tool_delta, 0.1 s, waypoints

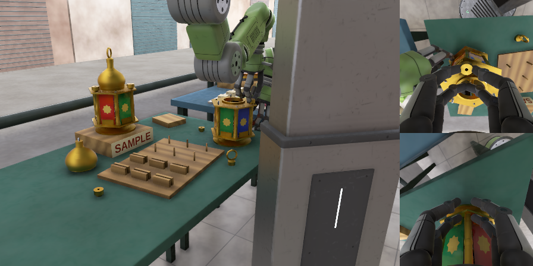R 191 380 1151, -31 93 -20, 54 0 -84, 17, tips 19 -17 147, 18 17 147, -18 17 147, -18 -17 147. L 159 260 1082, -9 99 7, -62 0 -79, 16, tips 18 16 145, 18 -16 145, -18 -4 141, -18 5 141. Base. Camera 422, 0 34 94, 100 0 0

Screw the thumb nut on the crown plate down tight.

R503503505499500500500t500500500i500500500m500504503r500501500 L501497500502500522485t500470481i500543470m500530478r500470478 B500500500
